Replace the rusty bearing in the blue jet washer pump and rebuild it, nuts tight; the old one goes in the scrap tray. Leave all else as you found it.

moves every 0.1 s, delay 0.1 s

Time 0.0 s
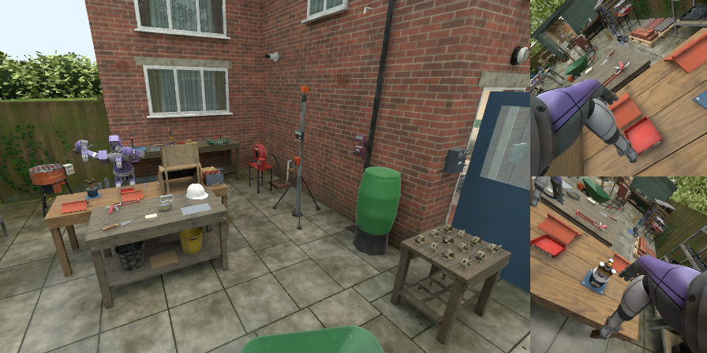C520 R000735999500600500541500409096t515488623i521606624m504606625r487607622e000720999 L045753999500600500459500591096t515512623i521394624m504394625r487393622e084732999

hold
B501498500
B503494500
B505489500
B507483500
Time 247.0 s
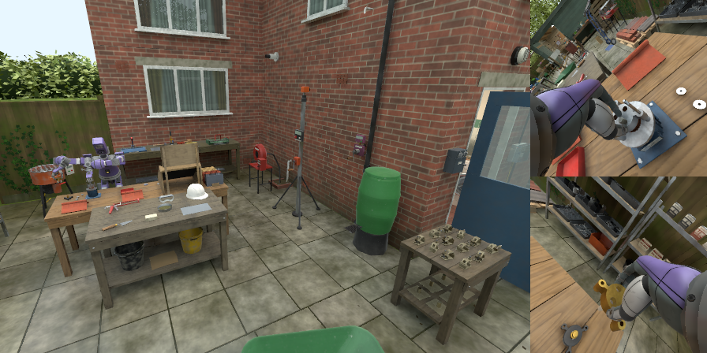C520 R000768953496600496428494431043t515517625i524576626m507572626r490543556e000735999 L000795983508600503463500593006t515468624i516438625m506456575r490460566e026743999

Lt500495500i500504500
Lt500495500i501504500
Lt500499500i501504500
Lt500497499i500503499m500500499
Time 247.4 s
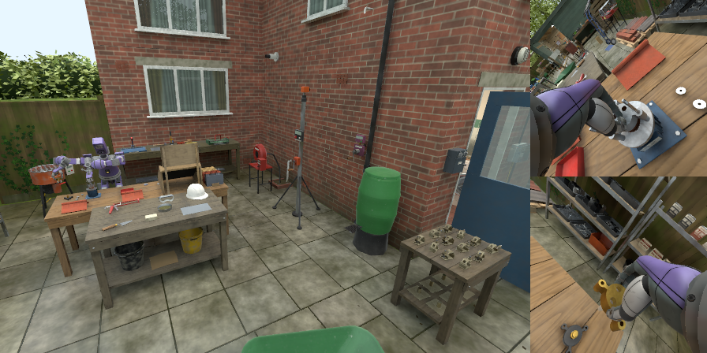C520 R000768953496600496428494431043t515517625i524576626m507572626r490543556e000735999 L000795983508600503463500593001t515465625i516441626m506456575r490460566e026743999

Lt501493497i501507497m500500497r500500498
Lt501489496i501509496r500500497
L500499501m500500497
L500491501m500500497r500500497e500492501
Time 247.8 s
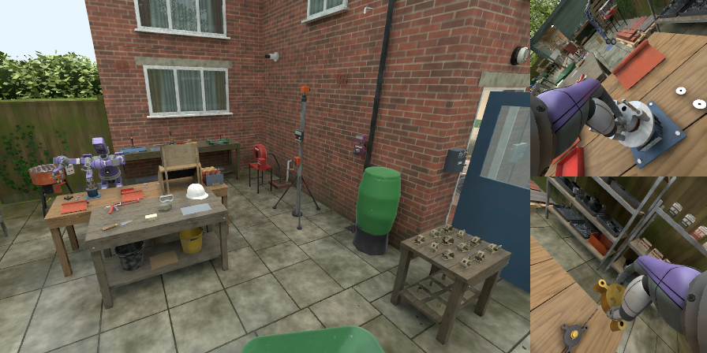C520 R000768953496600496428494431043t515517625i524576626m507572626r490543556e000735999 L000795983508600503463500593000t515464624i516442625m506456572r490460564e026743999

L500483500m500500497r500500497e499488501
L500480500m500500497e499487502
L500482501m500500497r500499497
L500488500
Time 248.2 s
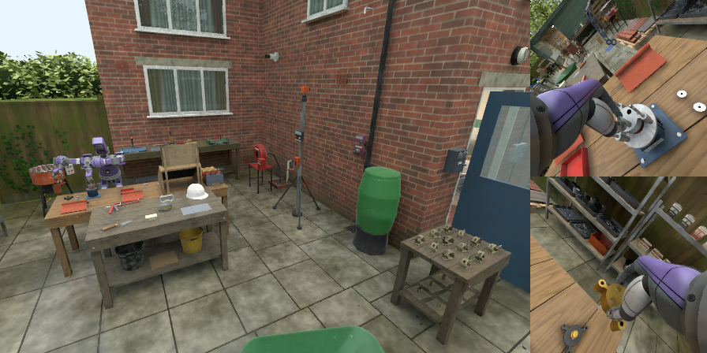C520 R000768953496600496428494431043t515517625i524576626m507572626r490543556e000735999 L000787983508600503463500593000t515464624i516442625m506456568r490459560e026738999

L500495500m500500497r500499497
hold
Lm500500497r500499498
hold
Rt503524495m498488496
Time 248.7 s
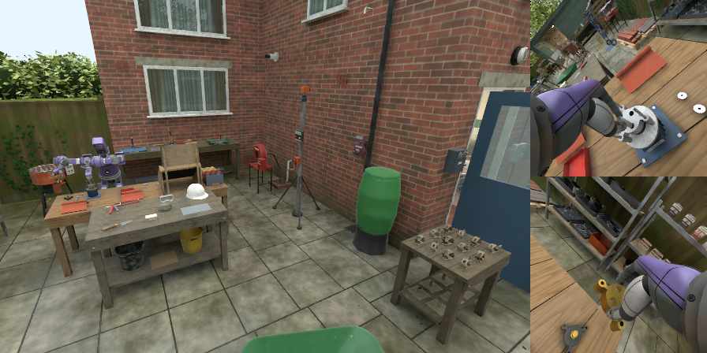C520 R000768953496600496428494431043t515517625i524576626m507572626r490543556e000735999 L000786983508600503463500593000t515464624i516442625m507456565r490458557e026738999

L500498500m500499498r500499499
L500490500
L503482501
L518481500
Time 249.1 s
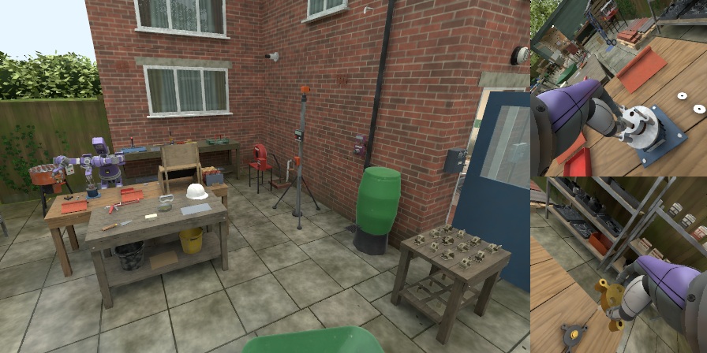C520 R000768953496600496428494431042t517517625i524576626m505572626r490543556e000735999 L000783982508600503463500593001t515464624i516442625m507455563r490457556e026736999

Rt500524494m501489496 L533487500
L541501503499500500500
L540515508e536506516
Rt499523495 L532529515499499499500
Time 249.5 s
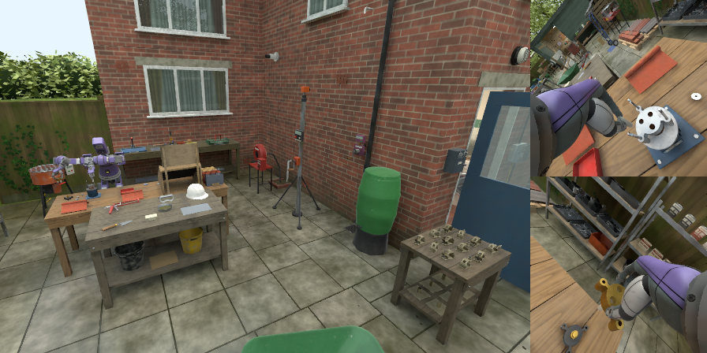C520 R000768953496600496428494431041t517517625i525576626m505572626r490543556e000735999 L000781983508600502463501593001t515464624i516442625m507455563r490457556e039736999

L523538520
L516542521
L514543521
L514543522499500499500e517522510
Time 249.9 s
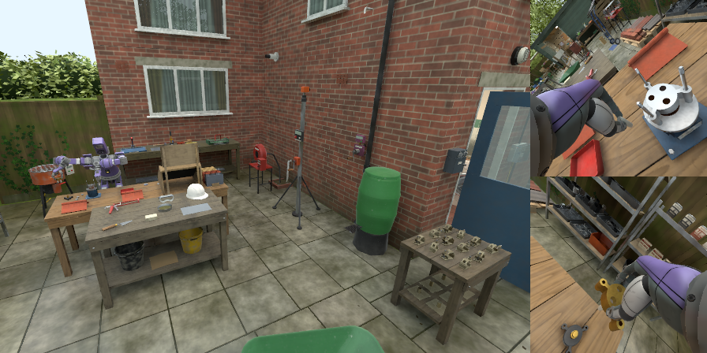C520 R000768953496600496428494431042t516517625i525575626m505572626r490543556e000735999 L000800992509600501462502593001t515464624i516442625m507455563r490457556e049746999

L515543522e518520512
L514541521499500500500e515521512
L513538520e513521512
L510532515e509517509
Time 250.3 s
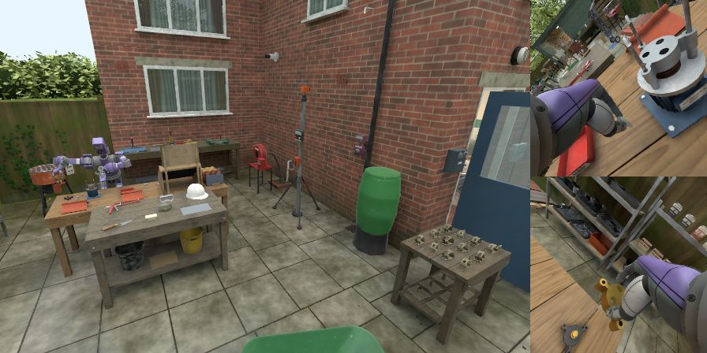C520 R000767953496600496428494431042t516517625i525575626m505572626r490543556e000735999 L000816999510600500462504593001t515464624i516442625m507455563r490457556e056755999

Rt499523495 L506523509
L502516504
L501512502
L501507501
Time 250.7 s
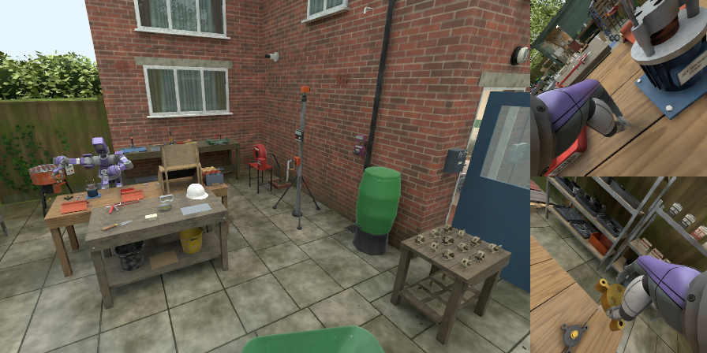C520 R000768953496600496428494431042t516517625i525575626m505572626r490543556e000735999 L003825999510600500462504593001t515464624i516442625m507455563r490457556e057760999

hold
hold
L500501500t501493498i501507498
Lt500498499i500502499
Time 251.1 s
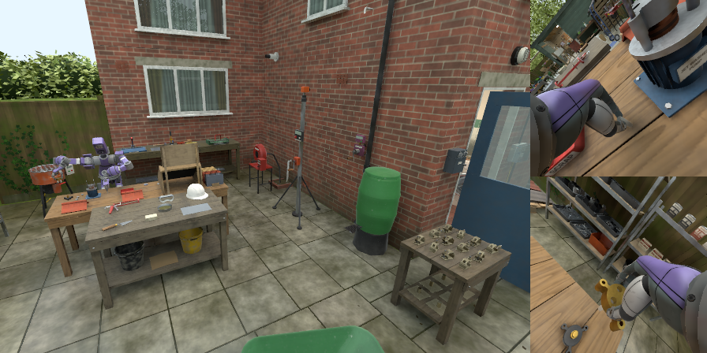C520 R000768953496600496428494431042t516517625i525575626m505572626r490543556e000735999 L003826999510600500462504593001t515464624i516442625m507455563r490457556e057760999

L500501500499500500500t500501500i500499500
Lt500501500i500499500
Lt500502500i500498500
L500499500t500502500i499498500
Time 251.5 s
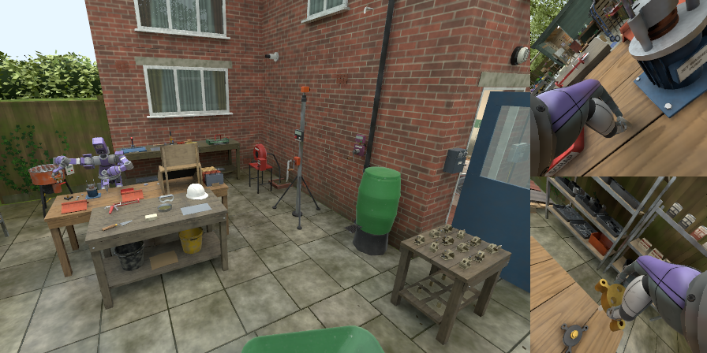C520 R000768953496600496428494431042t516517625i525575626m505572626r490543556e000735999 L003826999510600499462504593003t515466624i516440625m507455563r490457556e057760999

L500493500t500507500i499494500m500500502r500501502
L500486500r500501505
L500478501t500505500i500496500m500501507r500503506
L500473501i500498500m500501508r500502506e501482500
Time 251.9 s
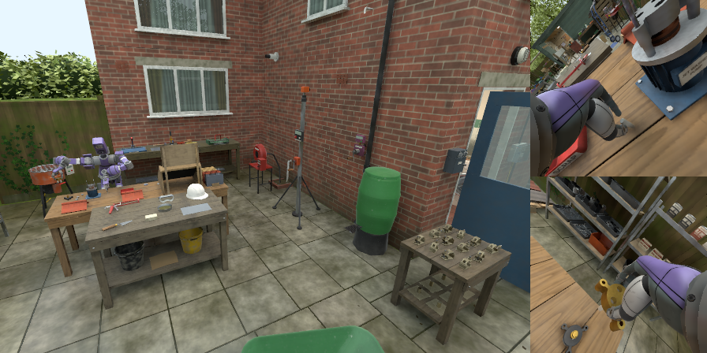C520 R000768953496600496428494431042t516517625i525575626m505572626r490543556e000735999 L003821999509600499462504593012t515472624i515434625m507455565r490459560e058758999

L501476500t500501500r500501505
L500483500m499499503
L500491500m499500502r500500502
hold
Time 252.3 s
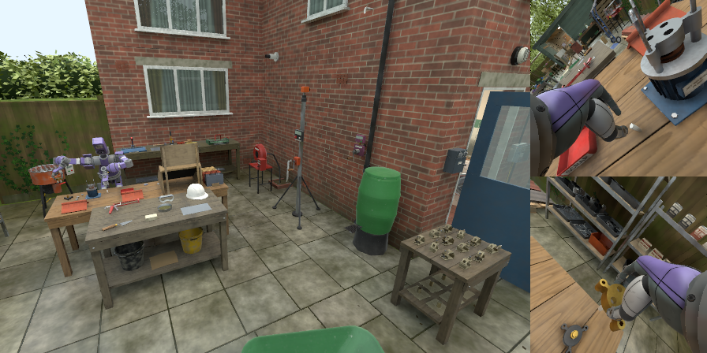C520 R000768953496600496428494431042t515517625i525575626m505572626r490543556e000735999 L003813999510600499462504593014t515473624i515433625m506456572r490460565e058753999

Lm500500502
Ri497489498m501488496 Lm500500502
Li500499500
Lt500505501i500494502m500500505
Lt500516503i501483503m499498521
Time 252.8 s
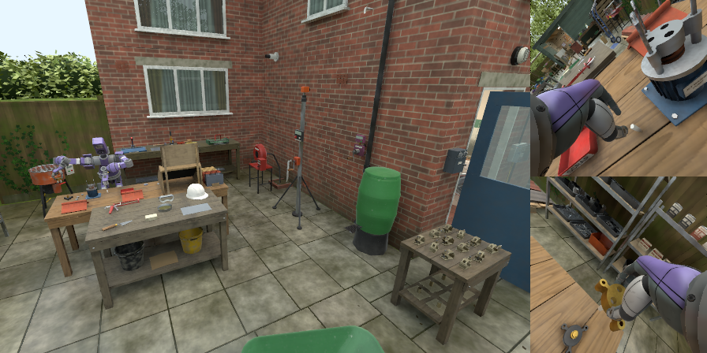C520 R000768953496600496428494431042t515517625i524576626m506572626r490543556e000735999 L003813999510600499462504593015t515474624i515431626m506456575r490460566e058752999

Lt500529501i504473501m498477542
Lt500532498i507473498m498445544
Lt500524496i506480497m500447528
Li505488497m502460508
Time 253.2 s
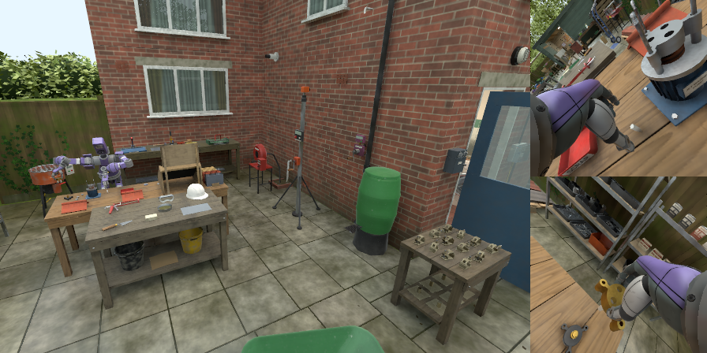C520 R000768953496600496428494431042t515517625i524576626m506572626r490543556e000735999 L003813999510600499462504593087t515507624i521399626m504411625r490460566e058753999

Lm502483500
hold
hold
hold
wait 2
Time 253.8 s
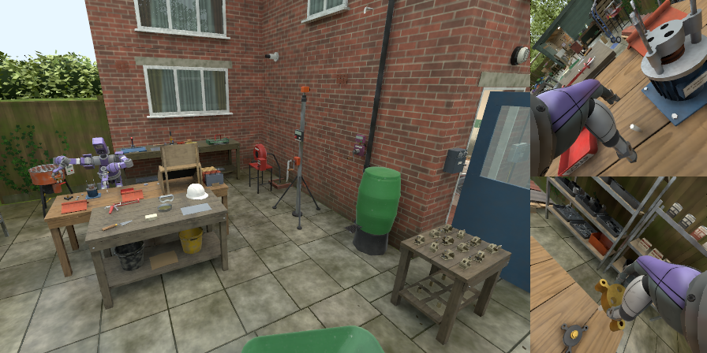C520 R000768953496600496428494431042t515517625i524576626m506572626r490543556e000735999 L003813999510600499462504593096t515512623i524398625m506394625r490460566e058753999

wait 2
L496492497500502500500t500496501i500499500m500501500
L491482494500505500500t500488502i500505500m500507500
L486471489499509501500t500483502i500510500m500512500
L483463486499511502500i500511500m500512500e494477497
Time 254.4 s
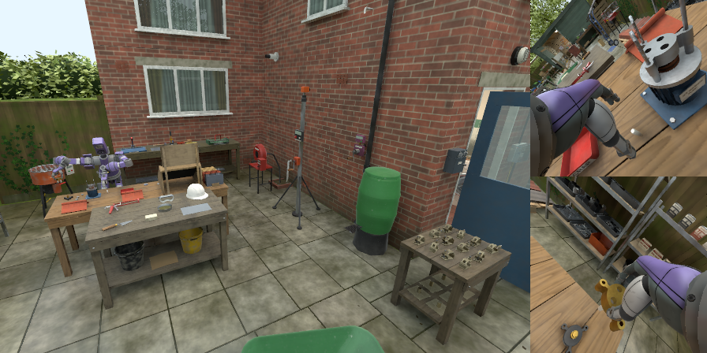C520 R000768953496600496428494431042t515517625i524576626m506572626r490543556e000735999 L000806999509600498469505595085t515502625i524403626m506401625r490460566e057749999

Re499502500 L481458484499513502500t500496500i500504500m500510500
L479456483499513502500t500498500i500504500m500505500
L479457483499513502500i500501500m501500500
L479458482499513502500t501493500i500502500m500501500r500500499
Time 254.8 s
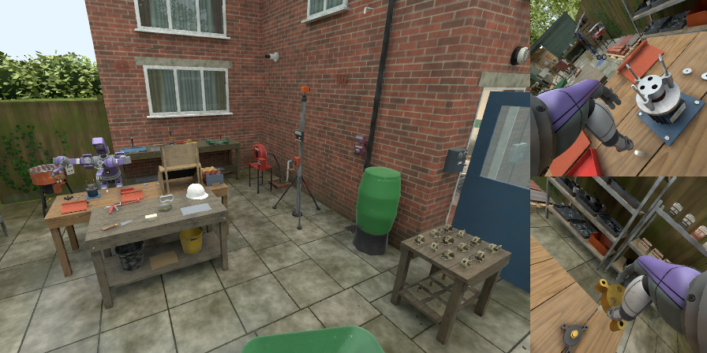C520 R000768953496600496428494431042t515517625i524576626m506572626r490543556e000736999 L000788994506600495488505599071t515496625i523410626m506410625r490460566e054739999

L477464481499513503500t500499500i500501500m500502500r500500501
L473471478499514503500t500498500m500503500r501500500e484490490
L469484475499513502500t500503500m500501500r500500501e479494486
L470496475499511502500i500501500e477501484
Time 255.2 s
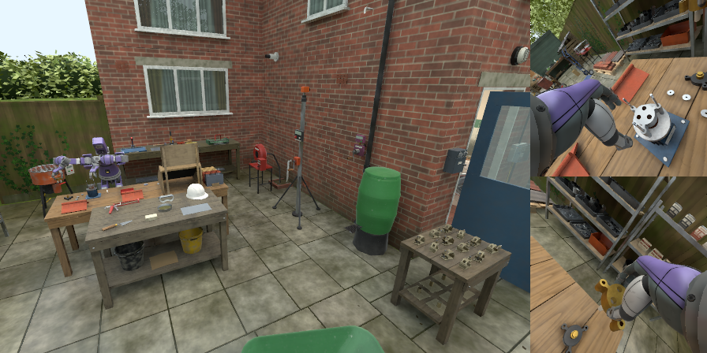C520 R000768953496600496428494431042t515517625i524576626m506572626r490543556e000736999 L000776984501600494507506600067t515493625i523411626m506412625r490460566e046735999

L478506482499507502500
L489510490499504501500
R501497501500499500500 L497508497
hold
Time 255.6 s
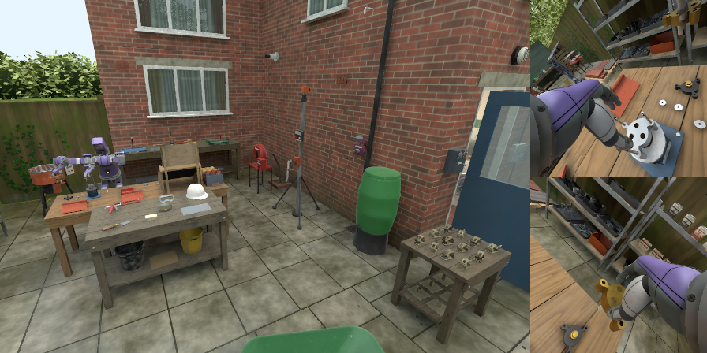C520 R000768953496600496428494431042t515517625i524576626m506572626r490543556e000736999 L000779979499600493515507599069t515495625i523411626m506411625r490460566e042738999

hold
L500500500
hold
R500498500
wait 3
L501511501
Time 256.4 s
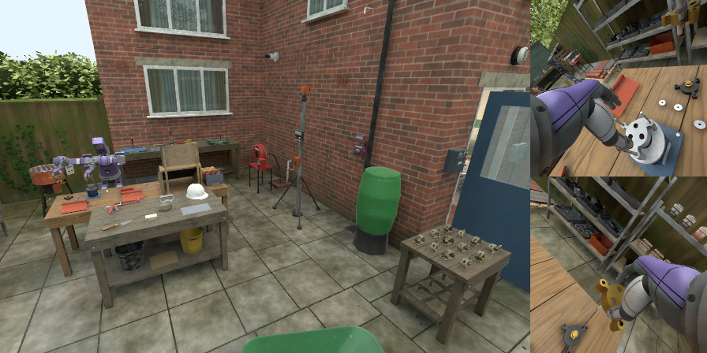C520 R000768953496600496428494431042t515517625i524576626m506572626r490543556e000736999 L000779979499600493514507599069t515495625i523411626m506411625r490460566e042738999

L501524501
L500535500
L500539500e501519498
L500535501
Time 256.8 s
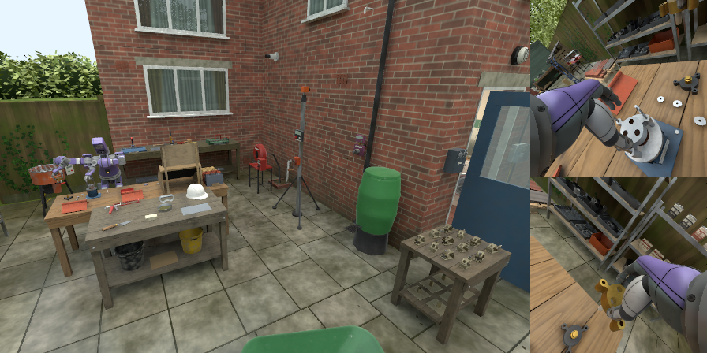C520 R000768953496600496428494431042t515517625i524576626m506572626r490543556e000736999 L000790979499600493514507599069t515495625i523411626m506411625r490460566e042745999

L500524501t500499500i500502500m500503500
L500514500t500494500i500507500m500508500
Lt500490500i500511500m500512500
Lt500490500i500511500m500512500
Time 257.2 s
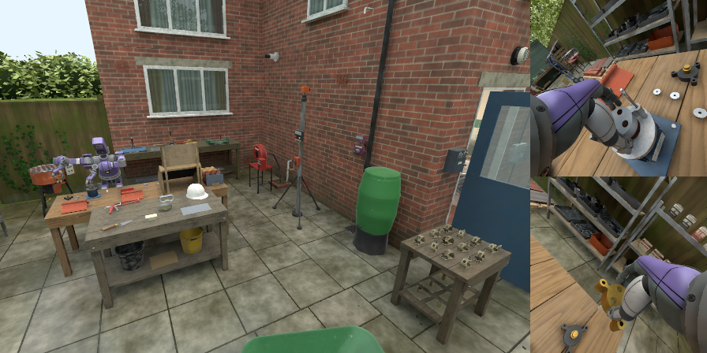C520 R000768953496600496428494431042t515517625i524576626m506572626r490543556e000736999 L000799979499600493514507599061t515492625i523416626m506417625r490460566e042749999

Lt500491500i500511500m500512500
Lt500491500i500502500m500505500
Lt500497499i500502499m500501499
Lt500488498i500506499m500504498r500499498
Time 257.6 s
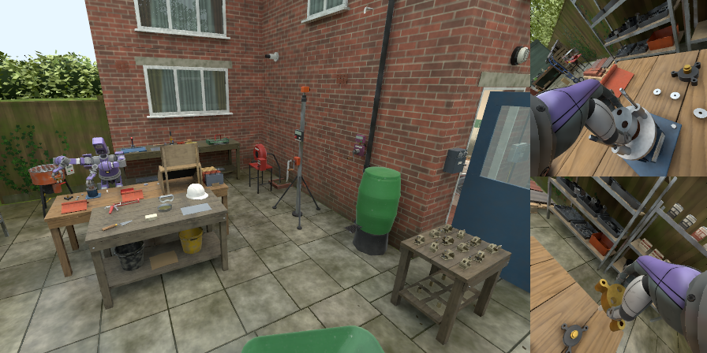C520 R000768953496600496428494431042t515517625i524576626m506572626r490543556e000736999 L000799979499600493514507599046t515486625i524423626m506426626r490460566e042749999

Lt501480496i499511498m500509497r500500497
L500498501t501478496i499512498m500511497
R500498501 L500492501t501476495i499514497m499513496r500500497
L500483501r500500497
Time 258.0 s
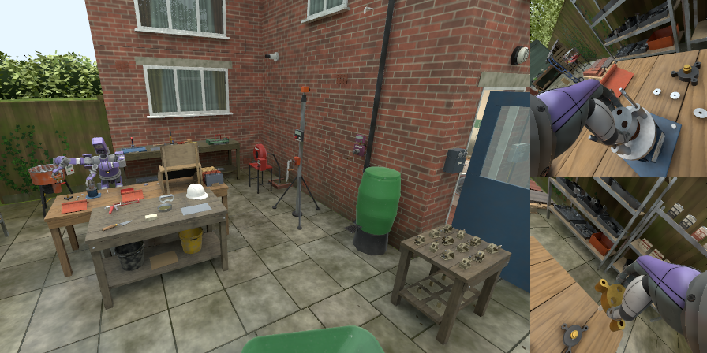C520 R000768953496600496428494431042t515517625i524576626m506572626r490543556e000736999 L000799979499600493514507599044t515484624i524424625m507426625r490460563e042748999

L500474500
L500467501m500512497r500499497
Rt499523495i497488498m501488496 L500464501e499478502
L501466501e499479503
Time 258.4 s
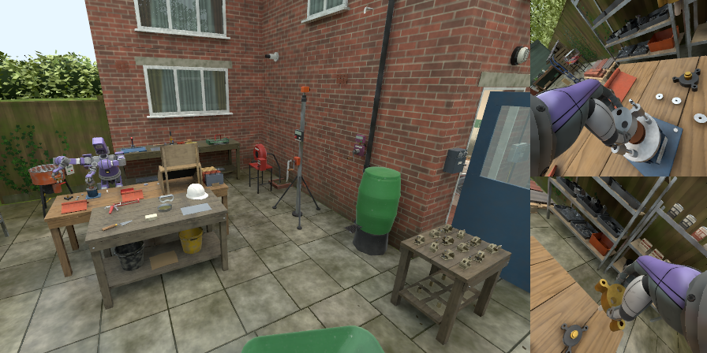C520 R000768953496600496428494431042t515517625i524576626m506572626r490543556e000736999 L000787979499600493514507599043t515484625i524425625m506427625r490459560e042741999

L500472501r500499497e498484502
L500480501
L500489501
hold
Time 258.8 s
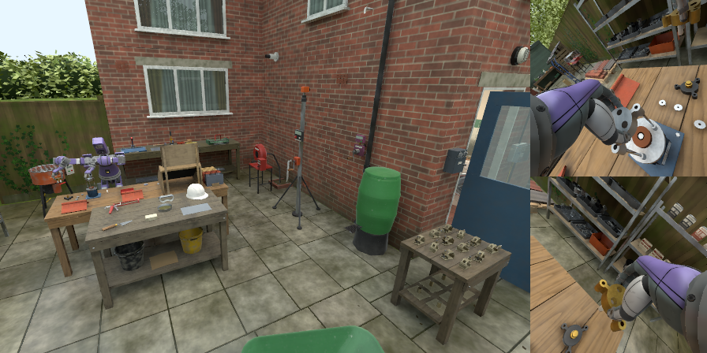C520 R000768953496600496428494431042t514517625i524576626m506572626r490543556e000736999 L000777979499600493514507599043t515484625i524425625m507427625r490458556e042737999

hold
L508496500
L518493501
L533495503
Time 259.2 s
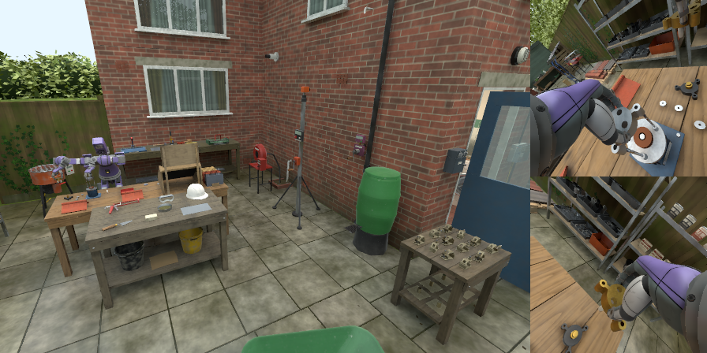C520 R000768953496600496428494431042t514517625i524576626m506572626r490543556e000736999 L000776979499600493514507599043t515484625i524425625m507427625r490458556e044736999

Rt501523495 L543503504
L544518504e530512521
L538532504e525517519
L531541503e522522517
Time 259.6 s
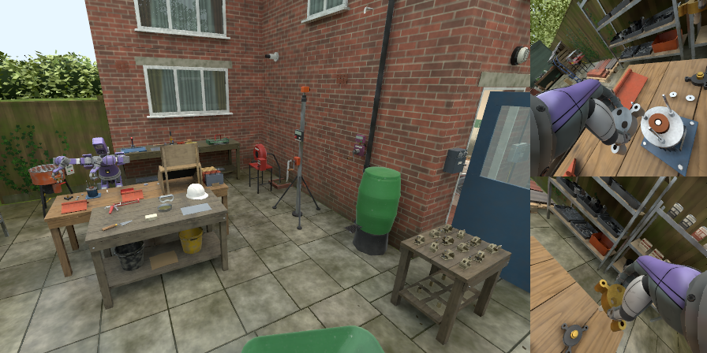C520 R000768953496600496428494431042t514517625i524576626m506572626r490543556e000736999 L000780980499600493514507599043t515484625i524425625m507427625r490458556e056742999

L526544502
L524546502501500499500
Rt502523495 L524547502
L524546503t503476495i498513498r500499499e510523512
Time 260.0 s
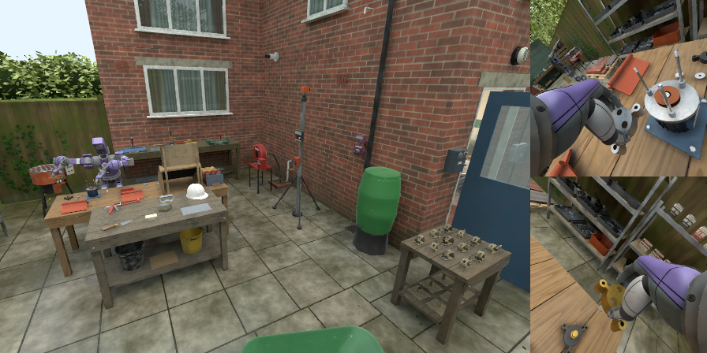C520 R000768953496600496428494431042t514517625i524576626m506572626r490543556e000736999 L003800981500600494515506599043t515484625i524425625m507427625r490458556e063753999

L524545503e509522513
L524546503e507522512
L522543502e505521511
L516534501e503518508
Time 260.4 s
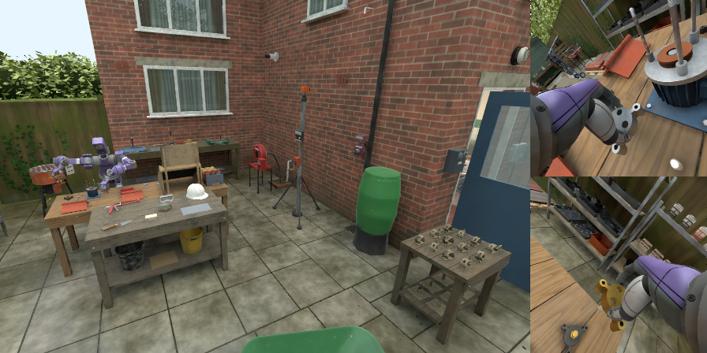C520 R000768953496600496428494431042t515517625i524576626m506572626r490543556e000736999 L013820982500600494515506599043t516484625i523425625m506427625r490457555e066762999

L510526501e500513503
L505518501
L502512501
L501508501t500476495
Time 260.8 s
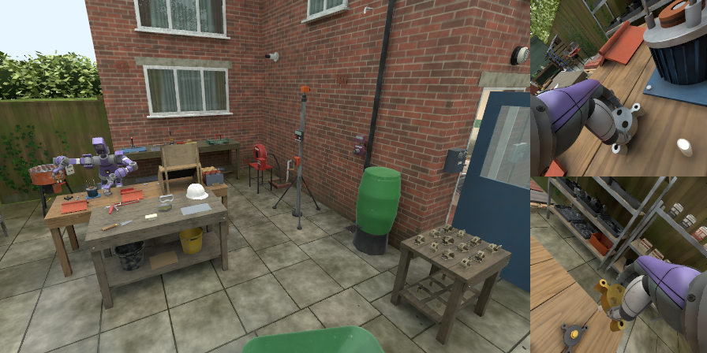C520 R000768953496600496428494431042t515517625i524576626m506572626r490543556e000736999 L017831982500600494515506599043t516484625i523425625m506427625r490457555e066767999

hold
hold
L500501500500499500500t500482497i499510499m500508498
Lt500494499i500503499m500503499
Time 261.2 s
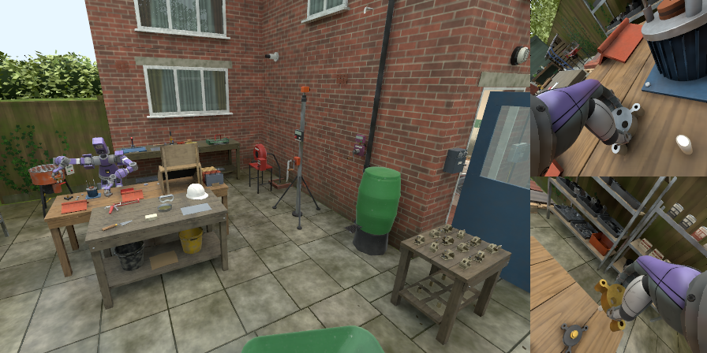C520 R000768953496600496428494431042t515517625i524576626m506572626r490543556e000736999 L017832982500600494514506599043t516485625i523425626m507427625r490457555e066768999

Lt501500500i500499500m500499500
L500499501t501501500i500498500m500499500
L499490501t500501500i500498500m500498500
L497478500
L489465499t500503500i500497500m500497500
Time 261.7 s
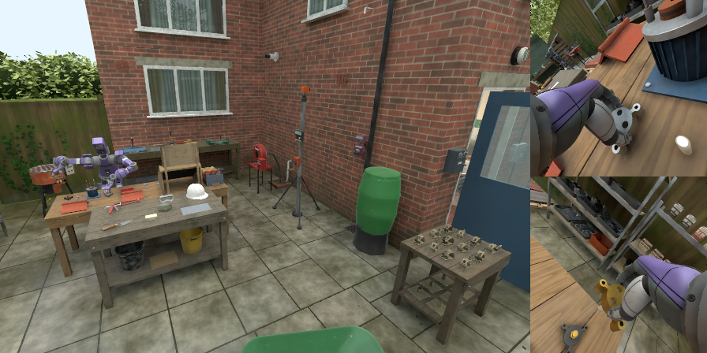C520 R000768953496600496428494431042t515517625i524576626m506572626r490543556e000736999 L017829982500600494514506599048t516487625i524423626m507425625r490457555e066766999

L479459499t500508500i500491500m500489500r500502504e495477488
L472456498t499506500i500492500r500503506
L469456498t499503500r500503507
L468455498r500501506
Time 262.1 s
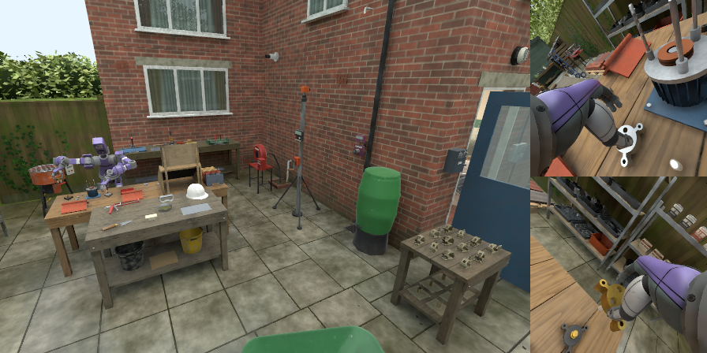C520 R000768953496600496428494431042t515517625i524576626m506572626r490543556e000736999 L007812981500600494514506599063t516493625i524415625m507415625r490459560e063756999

L469456498r500500505
L469457498501501500500e482474482
L468456498e481472483
L469457498e479473484
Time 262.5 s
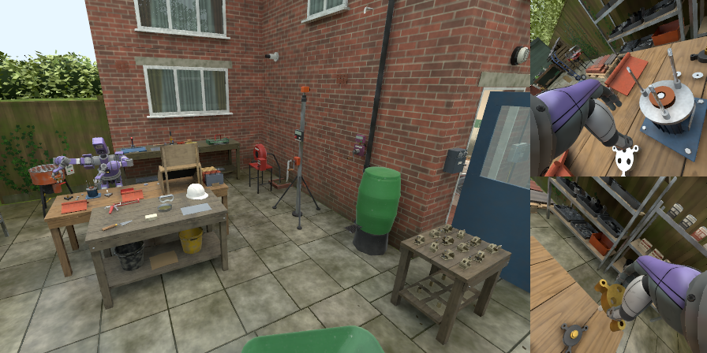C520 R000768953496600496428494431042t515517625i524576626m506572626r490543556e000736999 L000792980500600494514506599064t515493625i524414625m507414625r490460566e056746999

L468458498
L464467498500500501500
L462481498
L471497498
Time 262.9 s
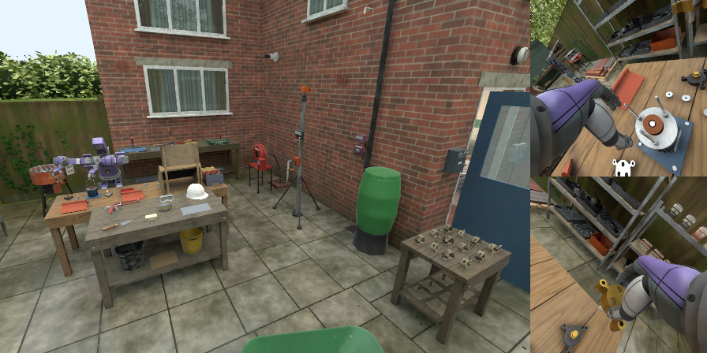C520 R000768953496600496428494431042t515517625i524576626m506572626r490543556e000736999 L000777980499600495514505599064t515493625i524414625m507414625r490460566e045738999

L485507499
L495508500
L499503500
hold
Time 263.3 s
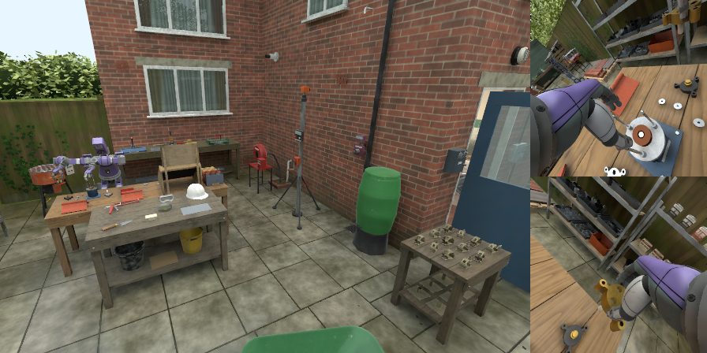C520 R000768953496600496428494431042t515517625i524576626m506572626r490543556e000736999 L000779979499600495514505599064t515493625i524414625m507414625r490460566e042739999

hold
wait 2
Rt502524495
hold
hold
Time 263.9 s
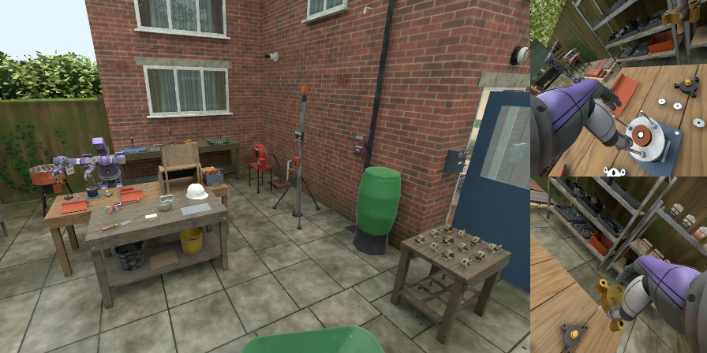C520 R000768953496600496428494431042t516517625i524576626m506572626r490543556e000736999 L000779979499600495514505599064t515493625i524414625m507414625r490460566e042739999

hold
L500510501
L500521501e502508500
L500532500e502514499
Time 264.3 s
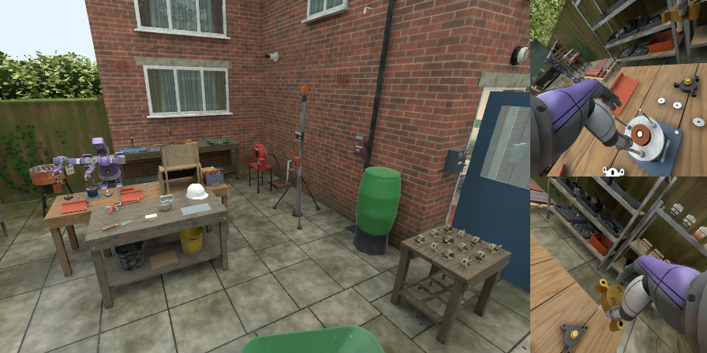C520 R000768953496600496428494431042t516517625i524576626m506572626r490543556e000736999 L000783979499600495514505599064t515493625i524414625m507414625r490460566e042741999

L500538500e501519498
L500540500e501523498
L500539501e501521499
L500531501
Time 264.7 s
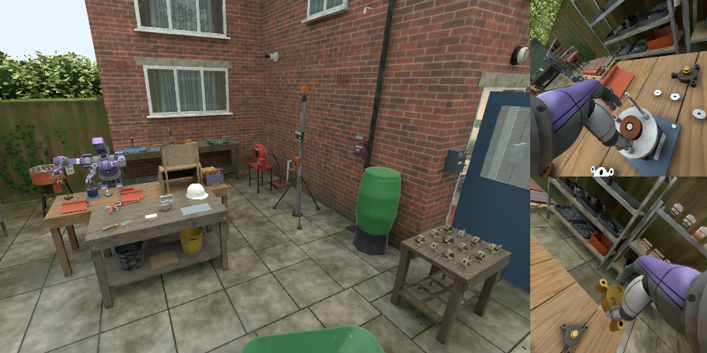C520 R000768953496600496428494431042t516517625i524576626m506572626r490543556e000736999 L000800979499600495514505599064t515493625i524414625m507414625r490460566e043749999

L500521501t500498500i500503500m500503500
L500511500t500492500i500508500m500508500
L500503500t500489500i500512500m500512500
Lt500489500i500511500m500511500
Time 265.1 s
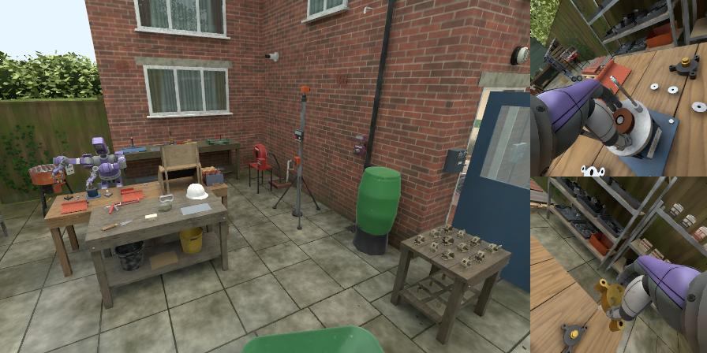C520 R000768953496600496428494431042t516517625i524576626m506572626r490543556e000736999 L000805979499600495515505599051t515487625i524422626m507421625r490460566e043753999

Lt500491500i500505500m500505500
Lt500498499i500501499m500501499
Lt500492498i499504499m499504498r500500498
Lt501486498i499507499m499507498r500500497
Lt501485498i499508499m500508498
Rt500524494 Lt501484498i499509499m500509498r500500497
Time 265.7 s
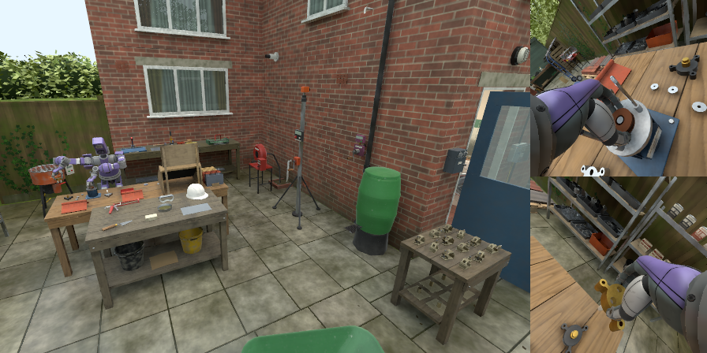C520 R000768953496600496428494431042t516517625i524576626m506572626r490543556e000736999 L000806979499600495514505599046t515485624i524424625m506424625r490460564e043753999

Lr500500497
L500495500i499509499
L500486500r500499497
L500474501
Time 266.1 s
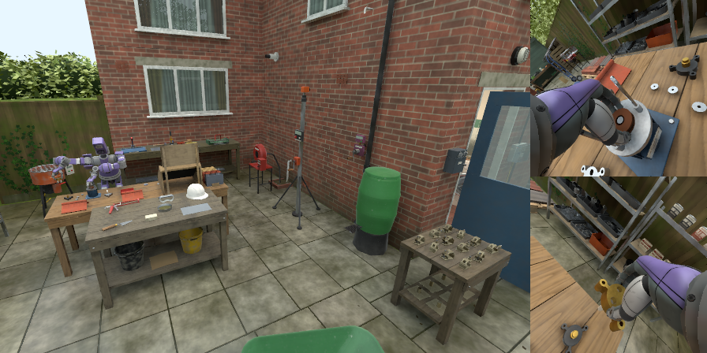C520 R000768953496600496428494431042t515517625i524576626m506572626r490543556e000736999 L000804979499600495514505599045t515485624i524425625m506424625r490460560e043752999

L500464501
L500459500r500499498e500475502
L500457500
L500463501
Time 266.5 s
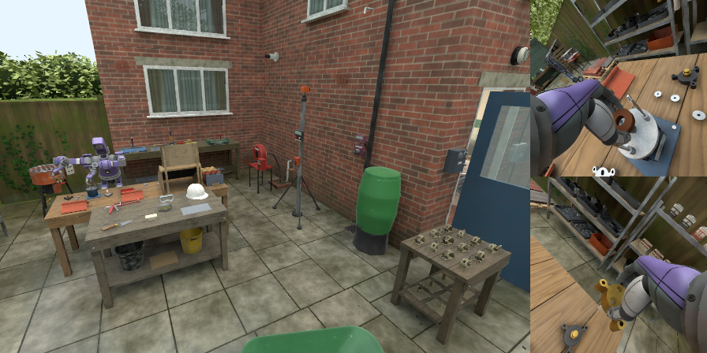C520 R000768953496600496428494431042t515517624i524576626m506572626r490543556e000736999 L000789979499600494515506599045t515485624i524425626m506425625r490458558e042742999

L500471500r500499498
L500482500
L500492500
hold
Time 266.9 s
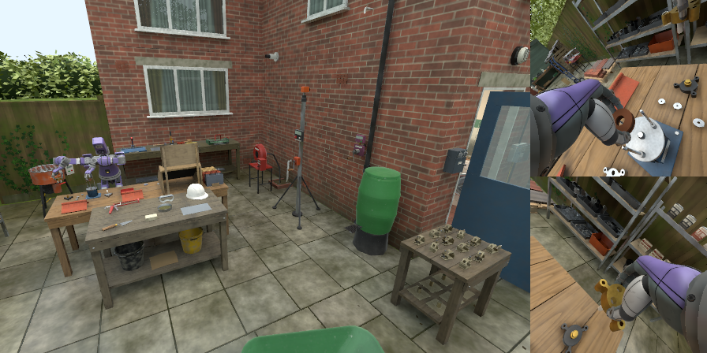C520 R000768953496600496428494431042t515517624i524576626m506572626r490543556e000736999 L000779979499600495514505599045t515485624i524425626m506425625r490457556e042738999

hold
L500499501
L505497502
L513493505
L526493510
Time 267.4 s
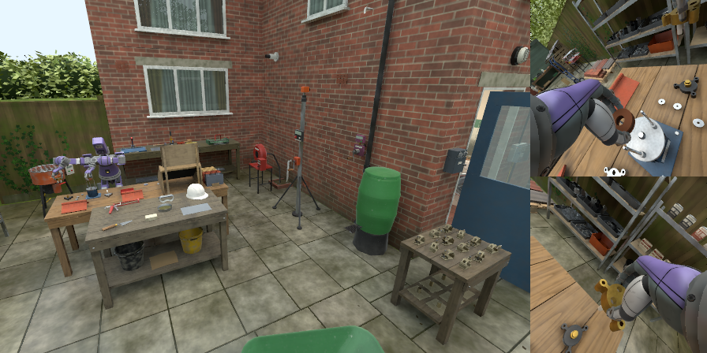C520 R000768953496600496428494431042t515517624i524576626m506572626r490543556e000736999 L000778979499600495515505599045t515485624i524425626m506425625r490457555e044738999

L541497515500501500500e533500524
L550504518501502500500e540504532
L552511519501502501500e541511535
L550516518e537515537
